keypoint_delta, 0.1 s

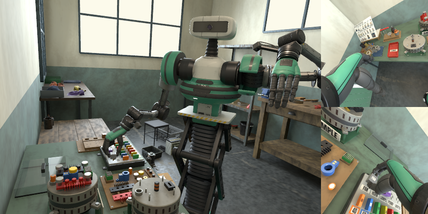R -202 478 999, -3 100 -1, -91 -3 -42, 21, tips 20 28 124, 23 66 126, 7 63 125, -10 43 56, -22 42 51. L 370 115 690, 0 100 0, 49 0 87, 96, tips 15 12 123, 21 -106 124, 4 -106 125, -13 -107 122, -28 -104 102. Base. Camera 554, 1 22 97, 100 -6 0

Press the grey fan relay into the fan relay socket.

R500500500486500494513500507t502538483i499479493m498483492r500500500l500500500 L500500500 B500500500
